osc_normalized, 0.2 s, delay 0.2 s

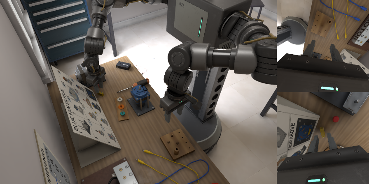R 611 -142 56, 0 -1 -100, -85 -53 0, 30. L 466 317 211, 0 0 -100, 100 5 0, 50. Base. Camera 819 681 895, -33 -59 -74, -85 53 -5

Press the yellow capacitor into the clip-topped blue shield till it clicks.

[0.003, -0.005, -0.057, 0.006, 0.003, -0.008, 0.46, 0.000, 0.000, 0.000, 0.000, 0.000, 0.000, 0.09, 0.000, 0.000, 0.000]
